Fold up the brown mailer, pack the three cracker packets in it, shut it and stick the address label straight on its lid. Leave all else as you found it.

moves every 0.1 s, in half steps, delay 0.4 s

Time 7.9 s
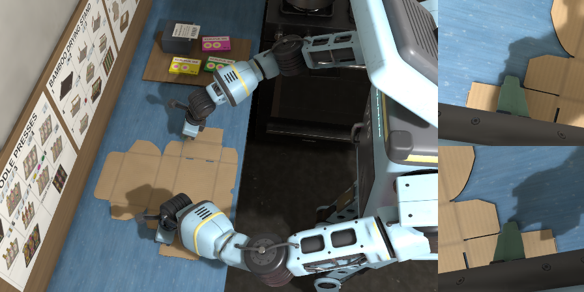C555 R470807471465593505514500599000e557731498 L456807381466594505515500599000e529728331

R562506492 L562504492e513502460
R556506493 L554504491e513500467
R550506493 L549504492
R541506496 L542504494
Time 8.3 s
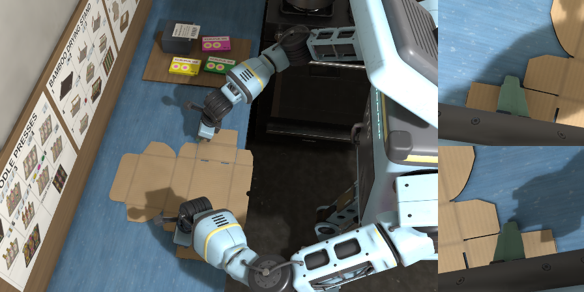C555 R483807469465594505514500599000e563732508 L469807380465594505515500599000e531727319

R527506498 L527504498
hold
hold
hold
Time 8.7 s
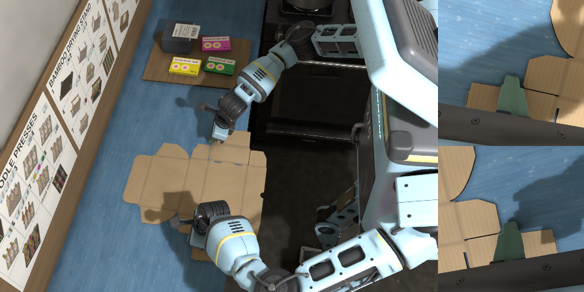C555 R492807468465594505515500599000e568733513 L478807378465594505515500599000e533727313

B497500500
B489500500
B483500500
B484500500
L510504497
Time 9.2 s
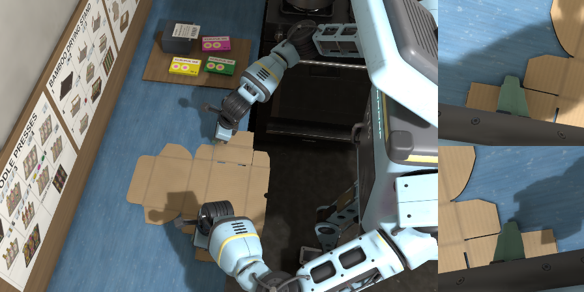C555 R493807468465594505514500599000e569733514 L480807378466594505515500599000e534727312

hold
hold
hold
hold
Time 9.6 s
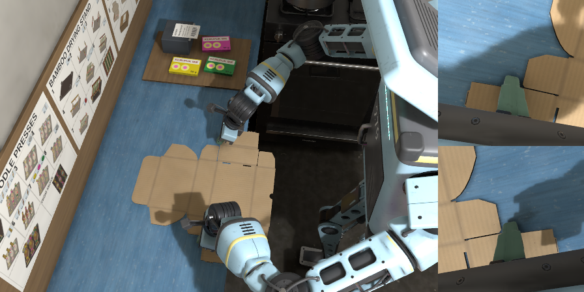C555 R500807467464593505515500599000e575734513 L486807377466594505515500599000e540728311

hold
R479480517493482487500 L507466508498500486500
R460462532484462478500 L519438517497502478500
R455462529485450496500 L541446542
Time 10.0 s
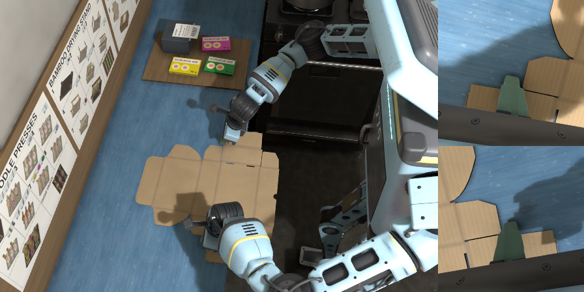C555 R500807467466594505514500599000e574733513 L486807377467594505515500599000e539727311

R469484511492446517500 L569482561500500500500
R475492506495444526500 L583496573501500508500e495514526
R472490504495444529500 L580496574501500511500e494516534
R472496504495444529500 L578498572501500511500e497522543
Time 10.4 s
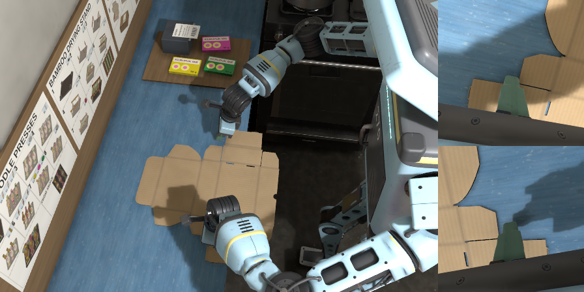C555 R494802471475597493496506600000e573728515 L489799379476597504515500599000e537723312

R472498504495444529500 L577502571501500508500e500526550
R473498502497446528500 L568510569501500506500e501528558
R476498499497448528500 L557522567500500503500e503530562
R477500497497450528500 L542530557
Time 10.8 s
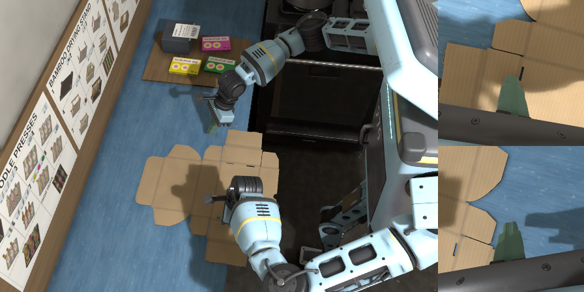C555 R489799472463590476455505589000e576728518 L506798394470595505515500599000e536727319

R480502500498450526500 L530534546
R476506495497452528500 L521536529
R469512491494456528500 L510534513
R470520487492464524500 L504526505
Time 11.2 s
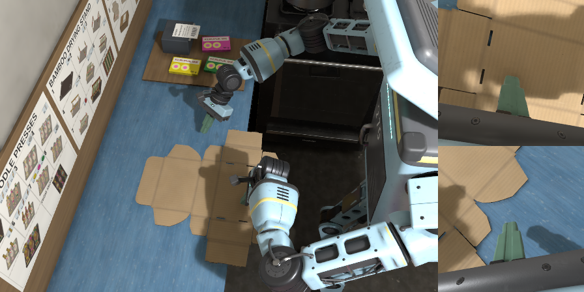C555 R482799472458580456421493561000e576731517 L521801411466594505515500599000e537734332

R475520486491476518500 L500514500
R480520490493484515500
R484518488496488512500
R489512474498492506500
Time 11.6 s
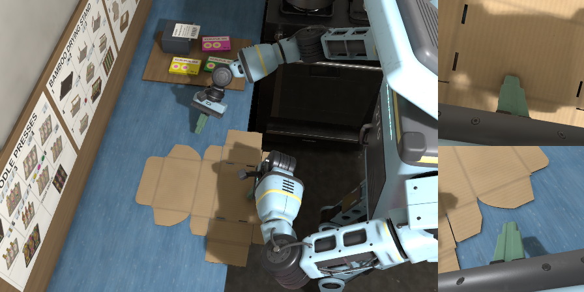C555 R477800471460571441409480537000e571737505 L524808415466594505515500599000e539738337

R492506464499498502500
R492502461
R494502462
R497500475
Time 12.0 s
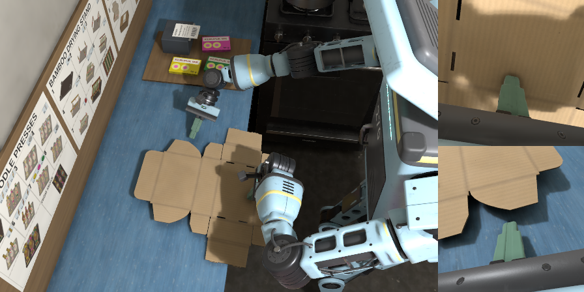C555 R473804467462563433408472527000e563737491 L524809415466594505515500599000e539738337

hold
R499502502
R500502500
hold
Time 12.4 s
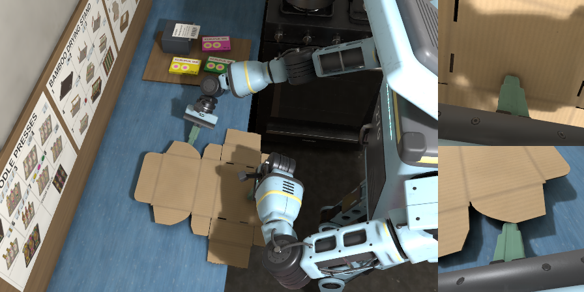C555 R472804460461563433408472527000e563738489 L524809415466594505515500599000e539738337

hold
hold
L499502502
hold
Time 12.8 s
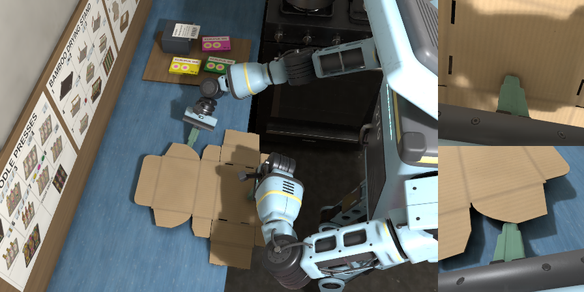C555 R472804459461563433408472527000e563738489 L524809414466594505515500599000e539738337

L502502501
hold
hold
L496476499500500500540
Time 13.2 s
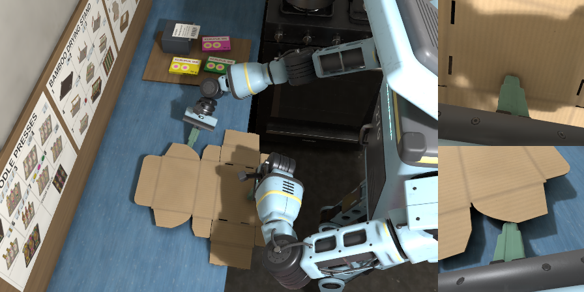C555 R472804459461563433408472527000e563738489 L524809415466594505515500599000e539738337

L484456498500500500540e485474493
L455462503500500500540e482468501
L431484508500500500540
L433506509500500500540
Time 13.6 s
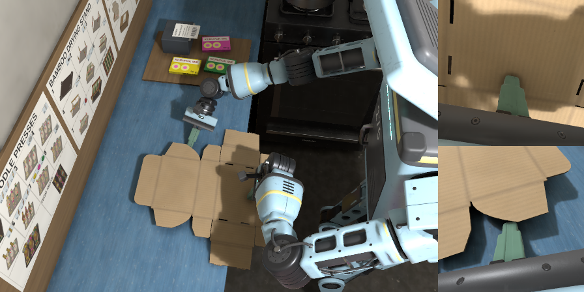C555 R472805459461563433408472527000e563738489 L524807415466594505515500599000e539738336

L451522508500500500532
L476534505
L494538501
L501526498
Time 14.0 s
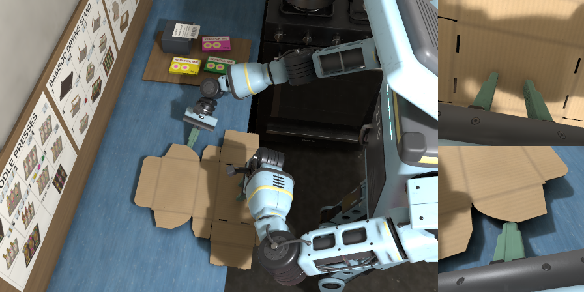C555 R472804459461563433408472527000e563738489 L512803416466594505515500599055e536733338

L501524498
hold
hold
hold
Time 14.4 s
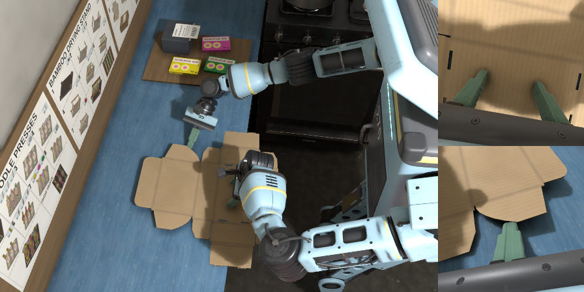C555 R472804459461563433408472527000e563738489 L508807417465594506515500599072e537735340

R495498496 L501524498500500500500
R492498481500498500500 L501524498500498510500
R489496461500496500500 L501524498501498521500
R487496447499494502500 L502524497502498527500e510518500
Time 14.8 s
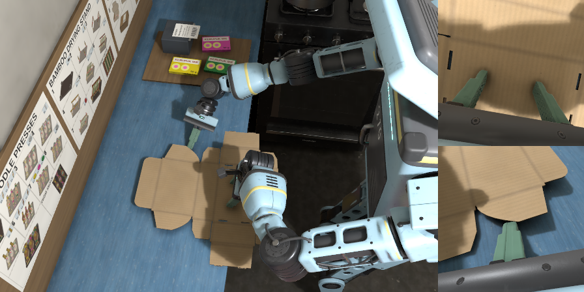C555 R472805459461563433408472527000e563738489 L508807417466594506515500599072e537735340

R488494443499492502500 L504524498502498527500e510518503
R499502504500500500500 L497502500500500500500
hold
R501502521
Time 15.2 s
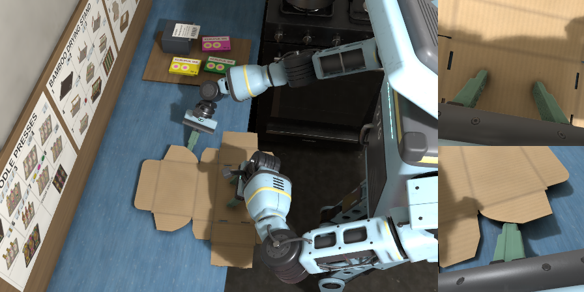C555 R471805454463563432407472525000e561737485 L508806417453588506514500599072e538736339

hold
hold
R498500499503500502500 L500504497501500511500
R498498499504500505500 L500506500503500522500
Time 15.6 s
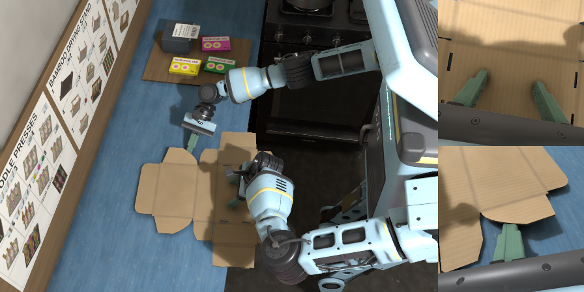C555 R471805454463563432407472525000e562738485 L508806417453588506513500599072e538737339

R500498500504500508500 L503508500503500525500
R501500498504500508500 L503508500503500525500
R501500498504498508500 L506508499503500525500
R498500499503498510500 L506508499502500524500e509514504
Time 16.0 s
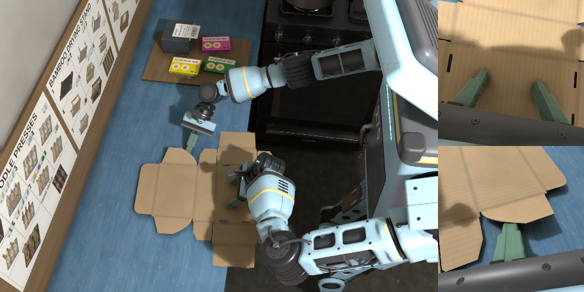C555 R471804454461564433408470525000e563738487 L508806417446584508514500599072e539738338

R498500499504498508500 L506510499502500524500e510514507
R498500496502498507500 L506512499501502521500
R493498482502500504500 L504516498501502511500
R490500467 L500520497500500503500
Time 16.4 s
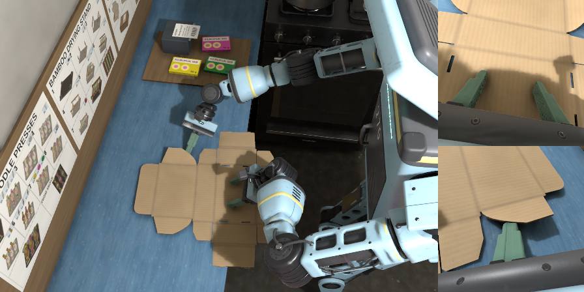C555 R471804454457563435410463523000e566741491 L508806417430571509513500599072e541741339

R490500457 L501522496
R491502456
R494500455
R494498458 L504522495
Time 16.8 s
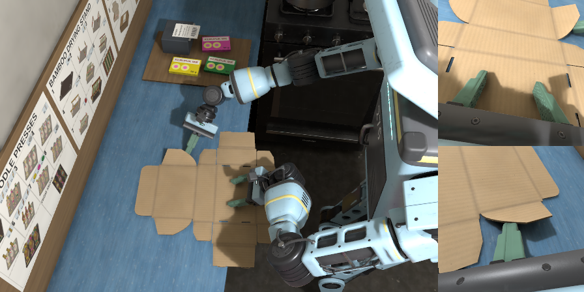C555 R470804451455563436411460522000e566741490 L508806417422561511514500599072e543743340

R497498470
R498498483
hold
hold
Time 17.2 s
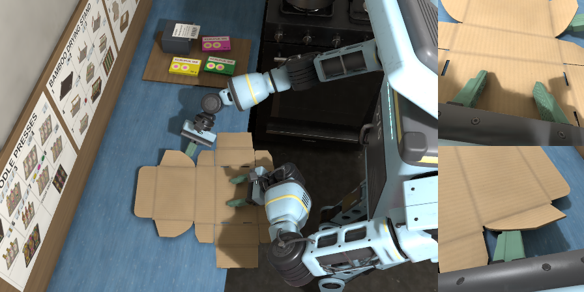C555 R469804443455563436411460523000e565741486 L508806417421561511514500599072e543743340

R504496521498500499500 L502522494498504493500
R509496547497502498500 L501522496498508493500
R512498567497506498500 L499522494499512494500
R512500567495506496500e518496546 L500522497499514494500
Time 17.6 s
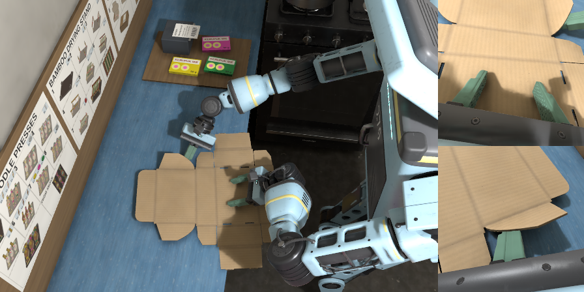C555 R469804442455563436411460523000e565742486 L508806417421561511514500599072e543743340

R512500567496506495500e516494542 L497522498498516493500
R508498562498506496500e514496534 L497522498498518493500
R506500538 L498522496499518494500
L499522494498514496500
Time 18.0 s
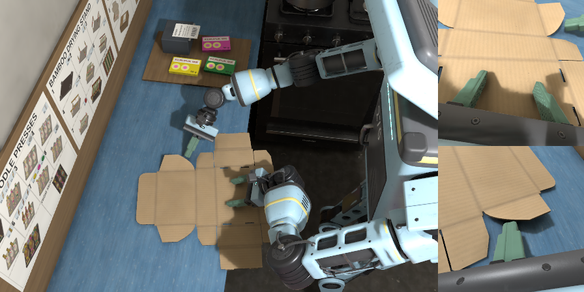C555 R471804454454562436411462526000e568742494 L508806417423561517522500598072e542742337

hold
L502522494498502493500
hold
hold
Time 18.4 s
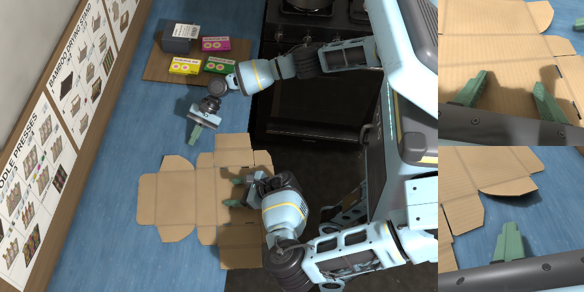C555 R473803462454562437411464529000e571742499 L507806418425561527533500594072e541740333

hold
hold
R497502500
R496504502
hold
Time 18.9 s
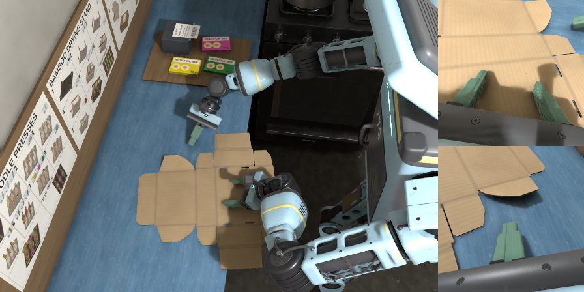C555 R473803462454562437411464529000e571742499 L507806418426561527534500594072e540739333

hold
hold
L509486484499496492460e491484488
L518456466497490488460e486470472
L528450443497478480460e490470457
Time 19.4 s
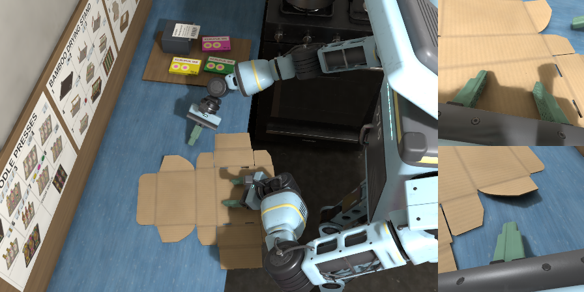C555 R473804462454562437411464529000e570742498 L507806418426561527534500594072e540739333

L549476419496470466460e502482448
L559492407495466461460e508490443
L560494405495466461500e509490442
L560502405493470460500e516488437
